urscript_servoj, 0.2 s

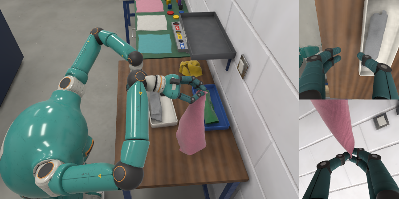R joints 140 50 -59 93 48 -94 -5, 637 -55 439, 95 -2 -31, 12 94 32, 0, tips 0 -6 143, 12 7 145, -12 6 145. L joints 141 95 -95 123 -67 90 55, 413 275 117, 0 0 -100, 100 -1 0, 40, tips 0 29 145, 12 -28 147, -12 -28 147. Torso joints 366. Base. Camera 408 -630 1045, 5 67 -74, 100 -9 -1
servoj([2.4414, 0.8759, -1.0343, 1.6283, 0.8304, -1.6348, -0.0829]) # right
rq_move(255) # right
set_thumb([0.000, -0.006, 0.143]) # right
set_index([0.012, 0.007, 0.145]) # right
set_middle([-0.012, 0.006, 0.145]) # right
servoj([2.4597, 1.6532, -1.6557, 2.1424, -1.1630, 1.5781, 0.9594]) # left
rq_move(175) # left
set_thumb([0.000, 0.029, 0.145]) # left
set_index([0.012, -0.028, 0.147]) # left
set_middle([-0.012, -0.028, 0.147]) # left
set_torso([0.366])
set_base([0.000, 0.000, 0.0000])

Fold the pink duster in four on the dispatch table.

servoj([2.4472, 0.8314, -1.0436, 1.5843, 0.8080, -1.6175, -0.0839]) # right
set_thumb([0.000, -0.001, 0.141]) # right
set_index([0.012, 0.002, 0.143]) # right
set_middle([-0.012, 0.002, 0.143]) # right
rq_move(174) # left
set_base([-0.005, -0.010, -0.0076])
